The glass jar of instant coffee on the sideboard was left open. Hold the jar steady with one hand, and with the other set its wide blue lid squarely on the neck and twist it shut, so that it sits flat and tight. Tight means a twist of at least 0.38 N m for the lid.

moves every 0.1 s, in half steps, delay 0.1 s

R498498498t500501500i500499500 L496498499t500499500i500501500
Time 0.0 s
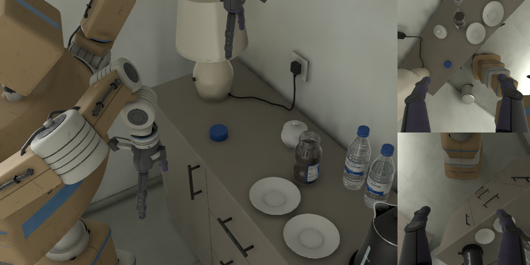C540 R463700440499600500529500596126t500426646i500574647e441623391 L515656527500600500471500404126t500575646i500426647e458598522

R498500500502502502500t500512500i500488500 L503504495502506498500t500488500i500512500
R498500502507506503500 L516512490505514493500e514508470
R503504503511510504500t500506500i500498500e502502483 L533522484506520490500t500489500i500511500e518512453
R505508505516512507500t500507502i500488503e503500477 L543530480508528488500t500493500i500511500e521516446
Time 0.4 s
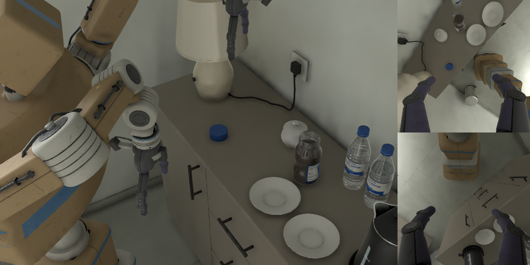C540 R463701441498600503532498595110t500437646i500563647e442623390 L518658526503600502465502406110t500563646i500437647e459599519

R506508507518514508500t500500499i500498500e504506472 L549534479509532486500t500494500i500504500e521520444
R504508509520516508500t500500499i500499499e508516470 L551536481511534483500t500495500i500504500e523528446
R505506511520516508500t500499499i500503499 L551536481511534483500t500499500i500501500e526532449
R505508511520516508500t500514502i500480501 L551536481509532484500t500496501i500516500
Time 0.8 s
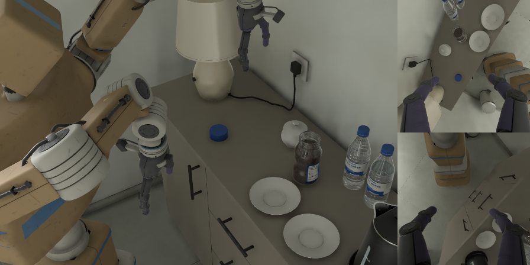C540 R465703443493598516542488590106t500438646i500561648e443624385 L529666522513599506445512417095t500556646i500444647e463603508

R506508511520516508500t500501500i500501499 L551534481509532484500t500499500i500503500
R506510509518516508500t500509500i500487500 L551536481511534483500t500496500i500505500
R504508509518514508500t500493499i500510498 L551534481511534483500t500500499i500495499
R504508509520514508500 L551536481509534484500t500500499
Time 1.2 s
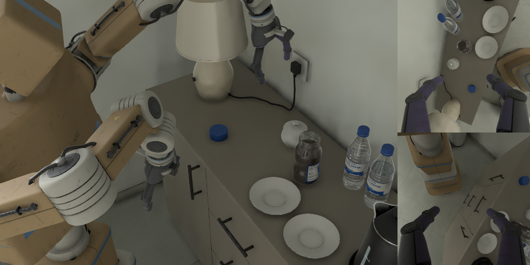C540 R466705446490595530553479582089t500446647i500551648e445631378 L541675519525596509429524434085t500553647i500451647e468610499

R504508509520516508500t500493499 L551536481509532484500
R504510509518516508500 L551536481509532484500i500498500
R504510509520516508500 L551536481509534484500
R506510509520516508500 L551536481509534484500
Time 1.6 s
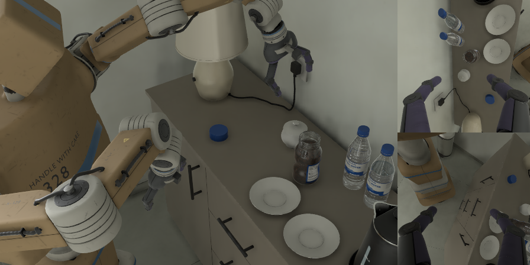C540 R468708449489589545563472572105t500439646i500560647e447639371 L553683515537593507419536455090t500553646i500447646e472617494

R504508509518514508500 L549534481509532484500
R505510511518514508500 L549536481509534484500
R505510511520516508500 L549534483509532484500
R505508511520516508500 L552534484509532484500
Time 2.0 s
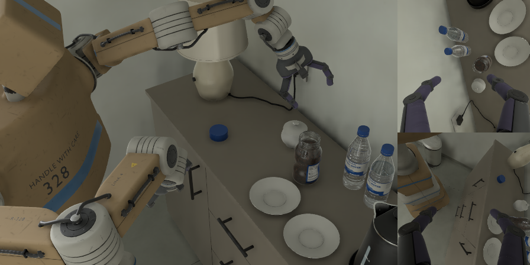C540 R470710452489581558573467560105t500438646i500560647e448647365 L565691511548588502415547478090t500553646i500447647e477626493

R504508509518516508500 L548534483509530484500
R504510509518516508500 L544532484507530486500
R504510509520514508500 L528520490520544489500
R505510511520514508500 L510506498543568491500
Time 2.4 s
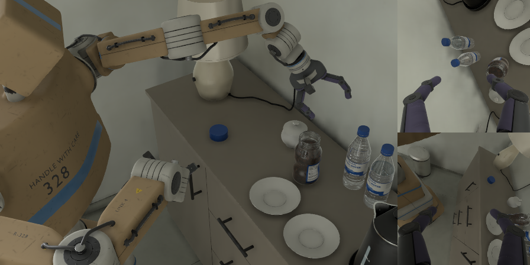C540 R472712454492572569581464546105t500438646i500561647e447657360 L576698507556583496417556502090t500553646i500447647e482634495

R504510509518516508500 L498498498558584493500
R502508510518516508500 L495496497562590494500
R504508509518514506500 L496498499556580496500
R502506508515512505500 L496498501546566496500e511538504
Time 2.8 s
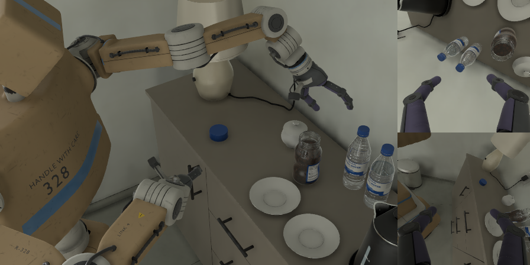C540 R473714457496561579588464532105t500438646i500561647e445667356 L577699507557582495442544569090t500553646i500447647e484640494

R501504506511510504500 L497496503540556495500
R501504506511508504500 L496498501538554498500
R501506506511508504500 L496496501536552498500
R501506506511510506500 L494500501536550498500
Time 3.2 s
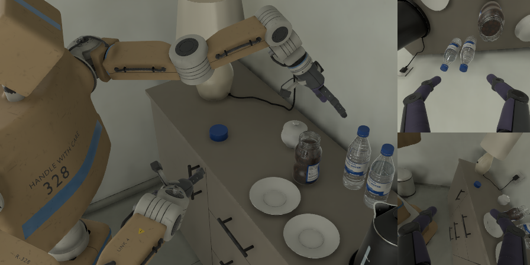C540 R474716459500554584591465523105t500438646i500561647e443674354 L577698507558582495479520596090t500553646i500447647e486649494

R501504506511510506500 L494500499536550496500
R502504508511510506500 L496498499540558495500
R502506508513510505500 L496496499544564496500
R502506510515512505500 L496496499546570496500
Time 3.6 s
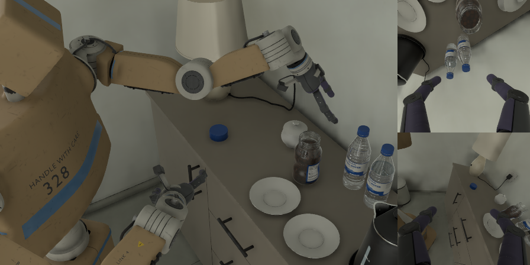C540 R475717461504547588594467513105t500438646i500561647e441680353 L577699507558582496518492598090t500553646i500447647e488665499

R502508510516514507500 L496496499550578495500
R503510512518516508500 L494496499558588495500
R505510511518516508500 L494494501560590493500
R505510511518516506500 L496490501562592493500
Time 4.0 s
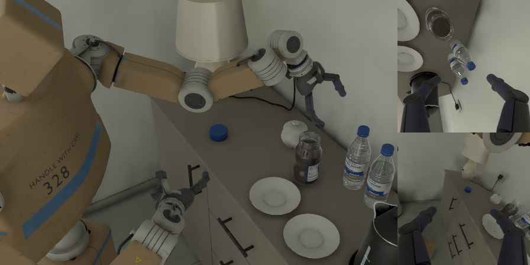C540 R477719463511536593596472500105t500438646i500561647e437688352 L576700506556583496567458561090t500553646i500447647e488681509

R505510511520516508500 L498490502561594491500
R503508512520516508500 L500490502559592491500
R503510512520516508500 L500490500559592491500
R503510512518516508500 L500488498560594493500
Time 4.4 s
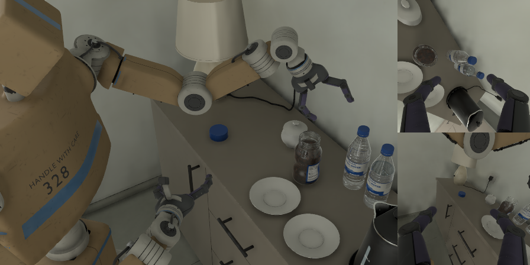C540 R479721466520524595597479485106t500438646i500561647e432698354 L576700507556583497581444483090t500553646i500447647e486688515

R503510512518516508500 L500488498560592493500
R503508512520516508500 L500488498560592493500
R502508510518514506500 L498488498550580495500
R502506508513512505500 L495488497540568497500
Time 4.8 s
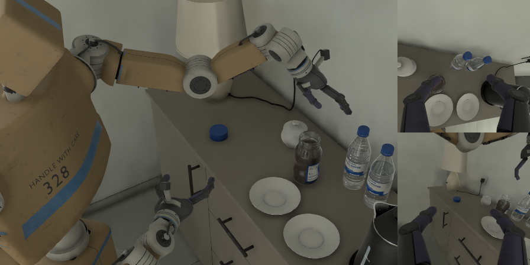C540 R480724469530513595595488472106t500438646i500561647e426707357 L577700507558582498546465418090t500553646i500447647e489679521

R502506508513510503500 L493492497536562498500
R502506510513512505500 L481514508524544507500
R503508512516514507500 L471540519514526517500
R502506510513512505500 L465556520509520521500
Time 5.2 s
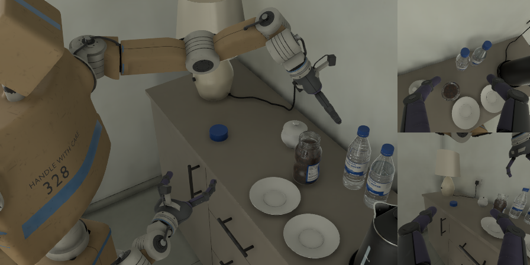C540 R481725471537505593593495463106t500438646i500561647e422713360 L575703508554584497512489401090t500553646i500447647e491666530

R501502504509508504500 L462564521509518523500
R498500500 L464560520511516520500
R496498499502502502500 L469548517508514519500
L474534514505510513500
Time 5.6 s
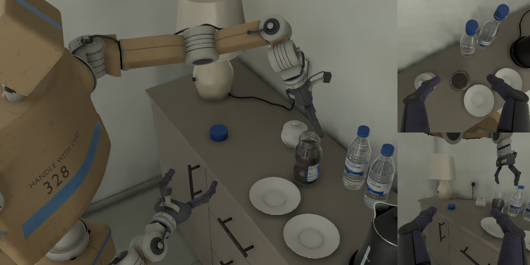C540 R482726472541501591591500459106t500438646i500561647e418717364 L568717513541591498501498400090t500553646i500447647e491662532

R498496498 L484516510504506507500
L488508503
hold
hold
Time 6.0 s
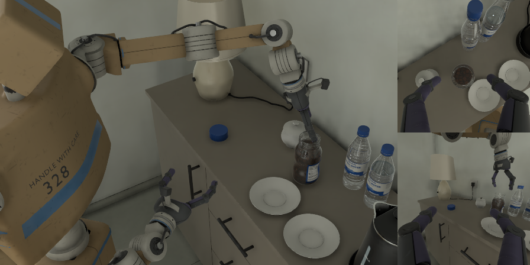C540 R482726472542500591591500458106t500438646i500561647e418717364 L566722515536593499497500400090t500553646i500447647e491660532

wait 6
R496496499 L491494498
R496494499 L487494497
hold
hold
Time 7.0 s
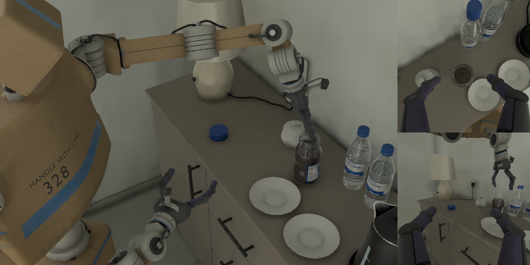C540 R482726472542500591591500458106t500438646i500561647e418717364 L566721515536593499497500400090t500553646i500447647e491660532

hold
Lt500498500i500501500
L496506501t500487500i500512500
L497518503
L497532503i500512500e501506494
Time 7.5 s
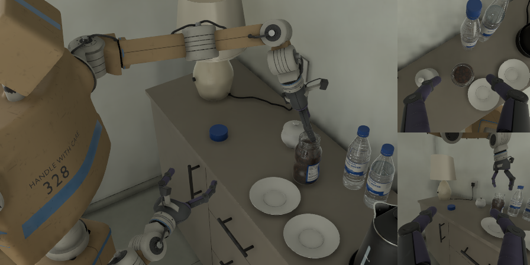C540 R482726472542500591591500458106t500438646i500561647e418717364 L565722515536593499497500400084t500550646i500450647e491661533

L498538502t500496500i500512500
L496540501i500512500
L494540499t500493500i500511500
L494528499t500489500i500501500
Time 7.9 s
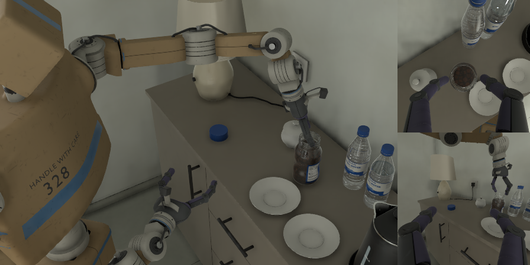C540 R482726472542500591591500458106t500438646i500561647e418718364 L566730515536593499497500400058t500540646i500465647e490664533

L495518497500500500500t500495499i500509498e502502489
Lt500497499i500513497
L496502499t500495499i500518497
R496498499 Lt500492499
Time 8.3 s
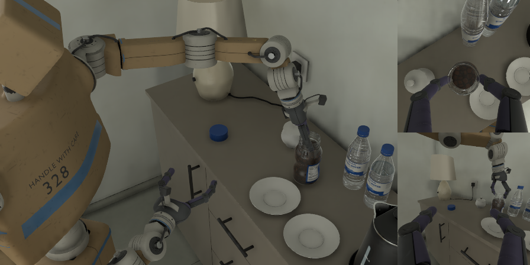C540 R482726472542500591591500458106t500438646i500561647e418717364 L566735516536593499497500400055t500537646i500466646e490665533

Lt500491499i500517497
Lt500489499i500518497
Lt500489498i500519496
L495496497t500488498i500520496
L495484497t500487498i500522495
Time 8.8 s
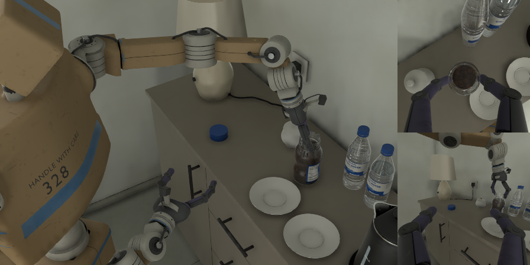C540 R482726472542500591591500458106t500438646i500561647e418717364 L566735516536593499497500400053t500537646i500467646e490665533

L493468497i500523494
L491446496t500485497i500524494e502462502
L480434494t500483496i500525493e502452508
Re502496502 L453436482e492458530
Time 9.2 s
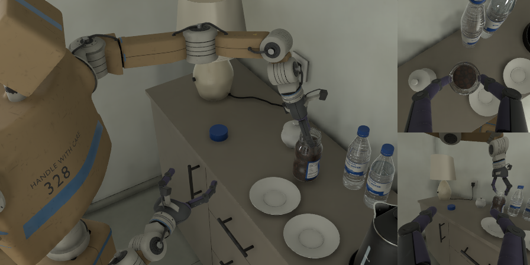C540 R482726472542500591591500458106t500438646i500561647e418718363 L566729515536593499497500400053t500537646i500468646e490662534

L423444468500500502500t500481496i500527492e487466544
L404458462499500506500i500528491e486466538
L399464461499500506500t500480495i500530490e486460530
L399470461499500506500e486456521
